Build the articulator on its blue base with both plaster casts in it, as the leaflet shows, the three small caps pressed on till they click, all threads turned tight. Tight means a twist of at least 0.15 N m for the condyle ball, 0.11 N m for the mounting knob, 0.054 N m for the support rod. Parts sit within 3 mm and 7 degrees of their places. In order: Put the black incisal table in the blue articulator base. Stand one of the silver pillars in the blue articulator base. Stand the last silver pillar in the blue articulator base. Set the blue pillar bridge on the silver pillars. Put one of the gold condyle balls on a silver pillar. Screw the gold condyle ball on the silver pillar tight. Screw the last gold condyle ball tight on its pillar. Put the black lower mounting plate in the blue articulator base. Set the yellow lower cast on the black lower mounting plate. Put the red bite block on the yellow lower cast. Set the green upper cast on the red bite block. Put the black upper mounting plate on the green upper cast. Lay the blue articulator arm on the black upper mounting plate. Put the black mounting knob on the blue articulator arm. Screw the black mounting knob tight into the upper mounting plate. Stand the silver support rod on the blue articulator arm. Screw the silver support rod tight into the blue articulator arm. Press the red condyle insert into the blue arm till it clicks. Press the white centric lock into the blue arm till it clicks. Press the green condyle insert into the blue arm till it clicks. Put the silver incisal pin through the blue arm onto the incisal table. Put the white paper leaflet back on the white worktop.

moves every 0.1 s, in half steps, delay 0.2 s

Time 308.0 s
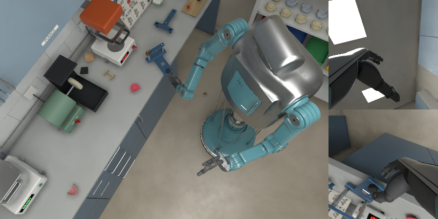C571 R481912449444496583496600502056t515511624i524582626m506582625e535845453 L518788280413477456484597481096t515512623i521394624m504394625e617850321

R485500522
R485500522501500497500
R485498522
R487498520
R492498513
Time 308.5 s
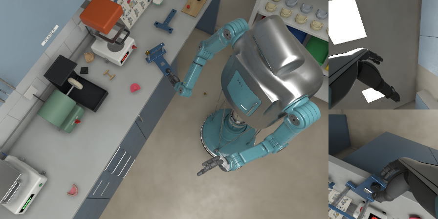C571 R477912454444496583497600503056t515511625i524582626m506582625e533844456 L518788280413477456484597481096t515512623i521394624m504394625e617850321

hold
hold
hold
Rt500505500i500495500m500494500
Rt500510500i500489500m500489500
Rt500511500i500488500m500488500
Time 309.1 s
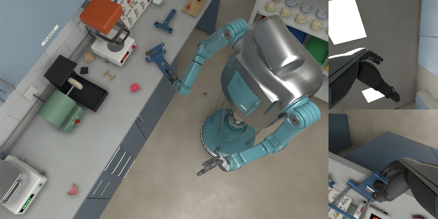C571 R476912456444496583497600503054t515512625i524581626m506581625e533843457 L518788280413477456484597481096t515512623i521394624m504394625e617850321

Rt500511500i500488500m500488500
Rt500511500i500494500m500495500
Rt500505500i500494500m500494500
Rt500501499i500499499m500499499
Rt500508497i499496498m500496498
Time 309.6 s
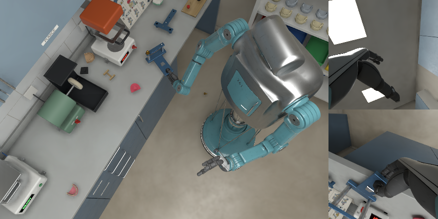C571 R476911456444496583497600503025t515526625i524566626m506567626e533843457 L518788280413477456484597481096t515512623i521394624m504394625e617850321

Rt501517495i499492498m500492497
Rt502526491i499488497m499488495
Rt503530489i498486496m499487495
Ri498486495m499486494
Ri498486495
hold
Rt503527490i498487496m499488495
Rt503525491i498488496
Rt502524492i499489497m500489496
Rt502523493i499490497m500490496
Rt502522493
Rt502521493
Rt502520494m499491497
Ri499491497
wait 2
R502490499496500498500t502520494
R502478499493500493500
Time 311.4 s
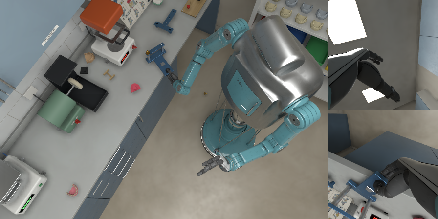C571 R476912456444496583497600503022t515528624i524564625m506564625e533843457 L518788280413477456484597481096t515512623i521394624m504394625e617850321

R499474503489500491500i498490497m500490496
R498476504486500490500t502520494
R499474506483500489500i498489497
R497470507482500488500
R496468508482500488500
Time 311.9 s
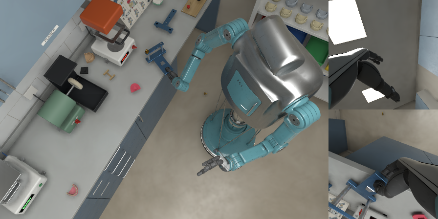C571 R475906457444511582506599491021t515529624i524565625m507565625e533840467 L518788280413477456484597481096t515512623i521394624m504394625e617850321

R491466508483502489500
R482466505482510490500t502519494
R471466500481516489500
R465466497481520489500
R463466498482522490500
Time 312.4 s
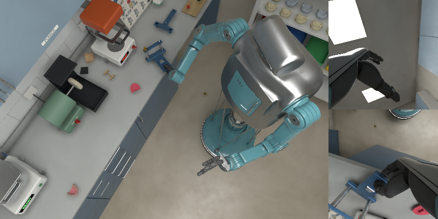C571 R472898458451531582516595473021t516529624i523565625m507565625e530834474 L518788280413477456484597481096t515512623i521394624m504394625e617850321

R466466503480522492500
R466468506481520493500
R465470509481520493500m499489495
R466470510480520494500
R468470514480522494500
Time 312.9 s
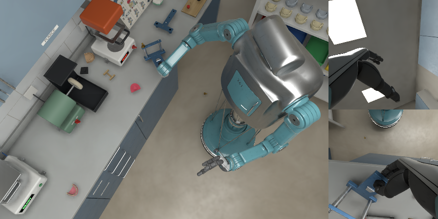C571 R464890458471550582517587453021t516529624i524565625m507565625e523830473 L518788280413477456484597481096t515512623i521394624m504394625e617850321

R469472515480522494500t502520494
R470474520479520497500m499488495
R471474522477520498500t503521493
R472476523479520497500
R477478523480520499500
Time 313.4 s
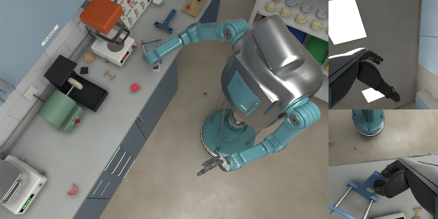C571 R456883462489567574510574434021t515528624i523565625m507565625e518826474 L518788280413477456484597481096t515512623i521394624m504394625e617850321

R487486516488512501500
hold
R498500501
hold
R497500502498502501500
R492492513491510501500
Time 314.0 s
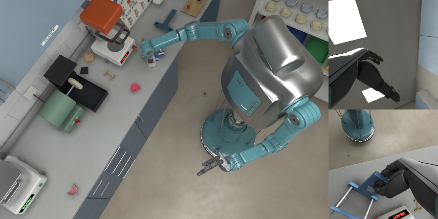C571 R453880465496573568505568427021t514528624i523564625m507565625e516824475 L518788280413477456484597481096t515512623i521394624m504394625e617850321

R485484524484518501500
R480480532479520502500t505521494
R482482534479522502500t505521494
R486482533479522502500t505521493
R490484533478520503500t506521493m499489496
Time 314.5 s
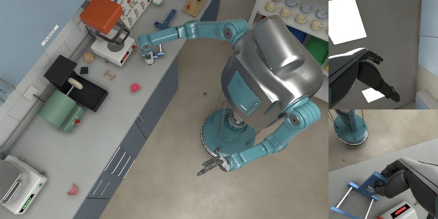C571 R450877470503582558495558419021t514528624i523564625m507565625e515821476 L518788280413477456484597481096t515512623i521394624m504394625e617850321

R492484534479520504500t506520494i499491497
R495486537480522506500t507520494
R499488534480522506500i499492497m499489496
R502488535480522506500t508519494
R504488536481522508500i499492498m499489496
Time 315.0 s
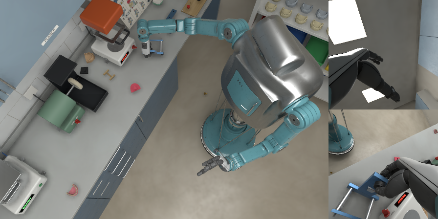C571 R448874478510592539477540411021t512528624i524563625m507565625e516818481 L518788280413477456484597481096t515512623i521394624m504394625e617850321

R506490534481522508500
R509492532482522509500t508521494
R511494531481522510500
R514496532481522510500t509520494
R515498531482520512500t509519494
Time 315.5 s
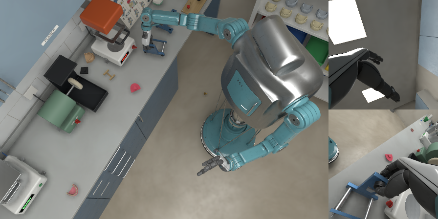C571 R449872487509598519458521412022t513528624i524563625m507565625e521818486 L518788280413477456484597481096t515512623i521394624m504394625e617850321

R519500528483520511500
R520500527483522511500t508518494m499490496
R522500526484522513500t508518495i498493498
R523500523486520512500m499491497
R515500516491512508500t504520494i499492497m499492497
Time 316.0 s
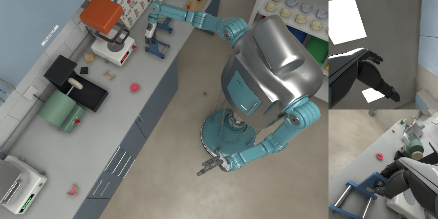C571 R454871494500600500441500420022t516527624i524563625m506564625e531823489 L518788280413477456484597481096t515512623i521394624m504394625e617850321

Ri499491497
Rt502519494m500493497
Rt501520494i499490497
Rt501521494m500492497
Ri499489497
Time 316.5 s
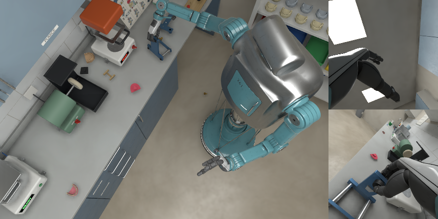C571 R456871497495600494435492424021t519527624i524564625m506563625e534825489 L518788280413477456484597481096t515512623i521394624m504394625e617850321

hold
R498498501t500520494i498490497
hold
Rt499519494m499493497
Rt499518495i499491497
hold
Rm500493497
R500496500t499519494i499490497
R500492500t499520494
R500488500
R500482500t499520494
R499476498t500519494m500492496
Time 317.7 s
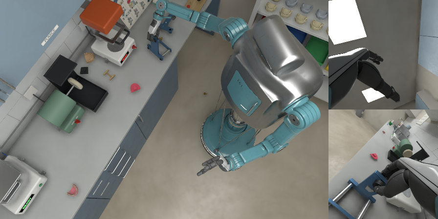C571 R456871497495600494435493424022t517527625i524564625m506564625e535825490 L518788280413477456484597481096t515512623i521394624m504394625e617850321

R500472500t500519494
R500472500i499491497
R500472500
R502476499
hold
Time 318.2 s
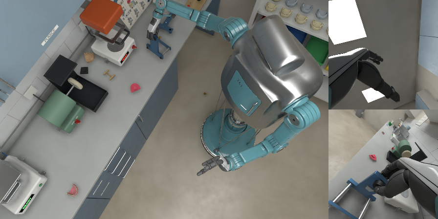C571 R456866497495600494435493424022t516527624i524564625m507564625e535823491 L518788280413477456484597481096t515512623i521394624m504394625e617850321

Rt501520494
hold
Ri498491497m499491496
hold
hold
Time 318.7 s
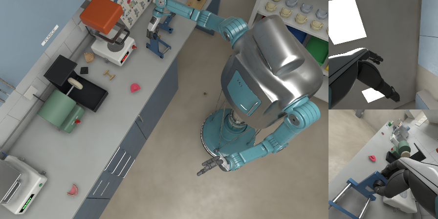C571 R456865497495600494435493424022t516527624i524564625m507564625e535823491 L518788280413477456484597481096t515512623i521394624m504394625e617850321

Ri499490497
Rt501521493
hold
hold
hold
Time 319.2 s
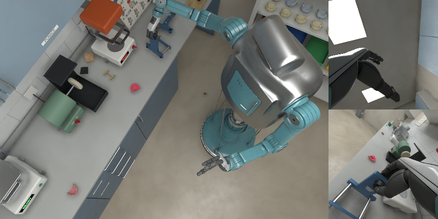C571 R456865497495600494435493424022t516528624i524564625m506564625e535823491 L518788280413477456484597481096t515512623i521394624m504394625e617850321

Re507488514
Re515472531
Re517462537
Rt500521493e516460535
Re512458533
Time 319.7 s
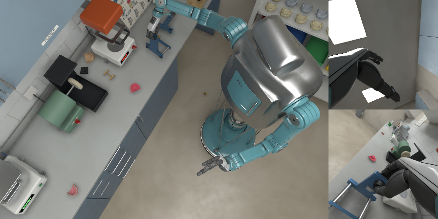C571 R456865497495600494435493424022t516528624i524564625m506564625e537819496 L518788280413477456484597481096t515512623i521394624m504394625e617850321

Re508454531
Re505464523
Rm499490496
hold
Rt502521493
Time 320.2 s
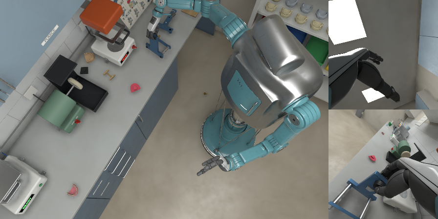C571 R456865497495600494435493424022t515528624i524564625m506564625e539810502 L518788280413477456484597481096t515512623i521394624m504394625e617850321

hold
hold
hold
hold
hold
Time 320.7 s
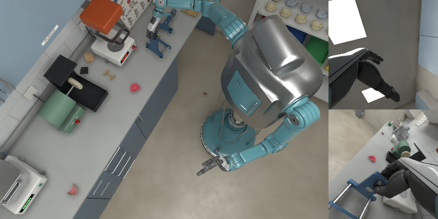C571 R456865497495600494435493424022t515528624i524564625m506564625e539810502 L518788280413477456484597481096t515512623i521394624m504394625e617850321

hold
R499492491500502500500
R496490483500504500500
R496488476500506500500
R495486467498506501500
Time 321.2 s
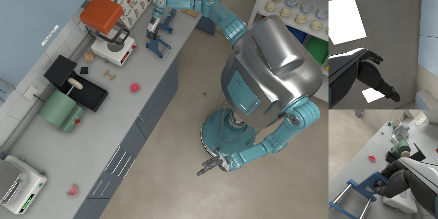C571 R455864495495600494434493425022t515528624i524564625m506564625e540810502 L518788281413477456484597481096t515512623i521394624m504394625e617850321

R493484457498508501500
R491482446498510501500
R489480433499512503500
R488478427498514504500
R487476422497514502500
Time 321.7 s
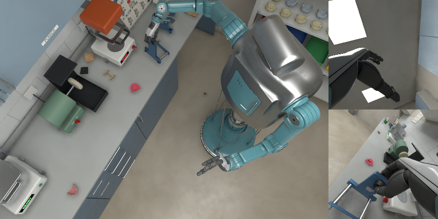C571 R453861483494600494428491431022t515528624i524564625m506564625e542811502 L518788281413477456484597481096t515512623i521394624m504394625e617850321

R485476419497514502500
R483476416498516504500
R484476415498516504500
R487476415498514504500e477490498
R493478416498514504500
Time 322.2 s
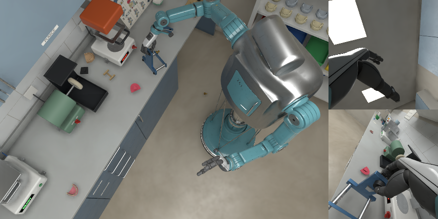C571 R449857460491599493419488442022t515528624i524564625m506564625e540811502 L518788280413477456484597481096t515512623i521394624m504394625e617850321

R503482417497512502500t501520494
R510486417498510501500
R517490417498506501500
R525494419m500491496
R530498418498502501500
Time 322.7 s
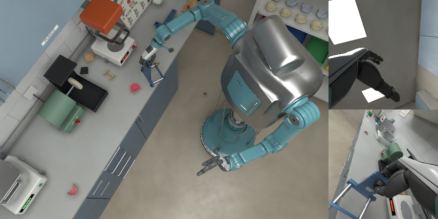C571 R450854438488599493414486450022t515528624i524564625m506564625e534813498 L518788280413477456484597481096t515512623i521394624m504394625e617850321

R533500419t501520494
R534498418500502500500
R534498418
R534498418t501519494i499491497
R533498419
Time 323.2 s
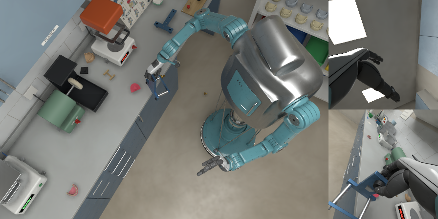C571 R459855416488599494413486452022t515527624i524564625m506564625e530823488 L518788280413477456484597481096t515512623i521394624m504394625e617850321

R533498419
R534500418500502500500
R534500418t501520494
R533498419
R533498419498500501500
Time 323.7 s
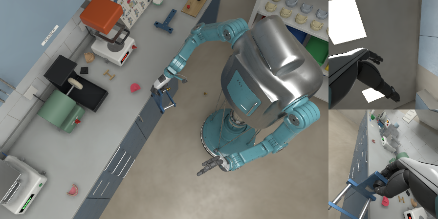C571 R469856394488599494413486453022t515527624i524564625m506564625e526834471 L518788280413477456484597481096t515512623i521394624m504394625e617850321

R533498419498502501500
R533498423
R531498427
R526498435
R523498444500500500500
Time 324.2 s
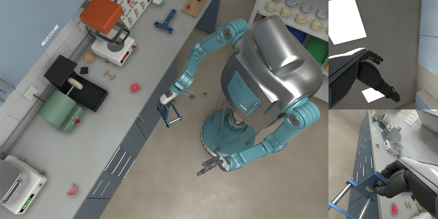C571 R477857373487599494412486454022t515527624i524564625m506564625e526841451 L518788280413477456484597481096t515512623i521394624m504394625e617850321

R520498453
R516498463500502500500t502519494
R511494473
R508494483
R506494491t501520494
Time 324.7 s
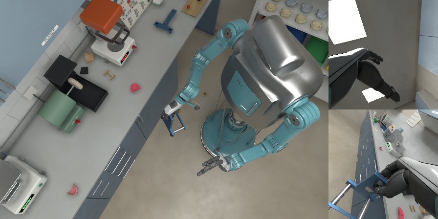C571 R482858361487599494412486455022t515527624i524564625m506564625e527843440 L518788280413477456484597481096t515512623i521394624m504394625e617850321

R503496498
hold
hold
hold
hold
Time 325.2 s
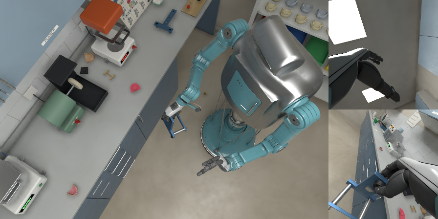C571 R483858360487599494412486455022t515527624i524564625m506564625e527843439 L518788280413477456484597481096t515512623i521394624m504394625e617850321

hold
hold
hold
hold
hold
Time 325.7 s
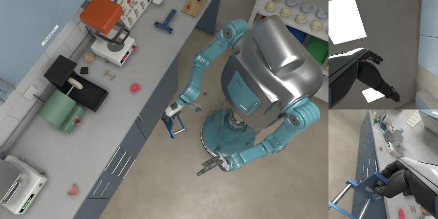C571 R483858360487599494412486455022t515527624i524564625m506564625e527843439 L518788280413477456484597481096t515512623i521394624m504394625e617850321

hold
hold
hold
hold
hold
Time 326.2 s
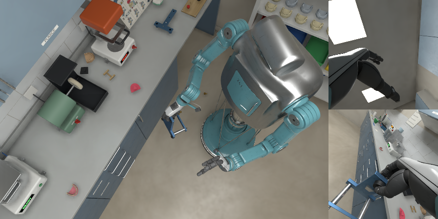C571 R483858360488599494412486455022t515527624i524564625m506564625e527843439 L518788280413477456484597481096t515512623i521394624m504394625e617850321

Rt502520494
hold
B499499499
B498497498
B497496497
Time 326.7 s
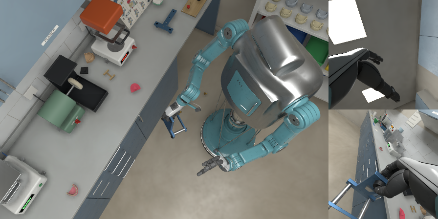C571 R483858360487599494412486455022t516527625i524564625m506564625e527843439 L518788280413477456484597481096t515512623i521394624m504394625e617850321

B496496496
B495495495
B494494494
B493494494
B493493494
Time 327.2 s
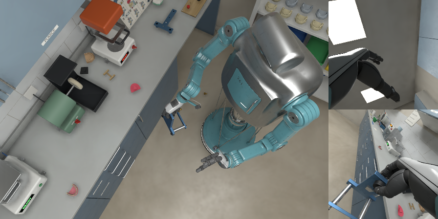C571 R483858365487599494411486456022t516527625i524564625m506564625e529843444 L517788285412477458484597481096t515512623i521394624m504394625e616850324

B493493494
B493493494
B494493494
B494493494
B494494494
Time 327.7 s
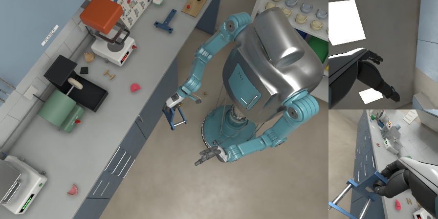C571 R484858374487599494410486459022t516527625i524564625m506564625e532843451 L516788293411477460483597482096t515512623i521394624m504394625e616850329

B495495495
B495496496
B496496497
B497497498
B499499498
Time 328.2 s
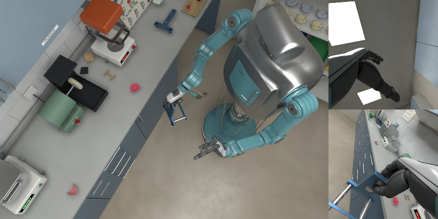C571 R485858380487599495409486460022t516527625i524564625m506564625e534843456 L515788298410477462483597482096t515512623i521394624m504394625e616850333

hold
B499499500
B498498499
Rm499491497 B497497497
B496496496
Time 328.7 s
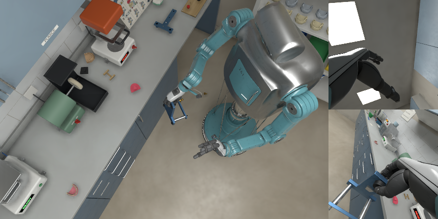C571 R485858381487599495409486461022t516527625i524564625m506564625e535843457 L515788299410477462483597482096t515512623i521394624m504394625e616850334

B495495496
Rt501519494 B495494495
Rm500492496 B494494494
Rt501518495 B493493494
B493493494
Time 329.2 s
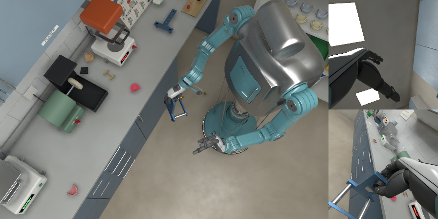C571 R486858387487599495408486462022t516527624i524564625m506564625e537843462 L514788305410477464483597482096t515512623i521394624m504394625e616850337

B493493494
B493493494
Rt502519494 B494493494
B494494494
B495495495
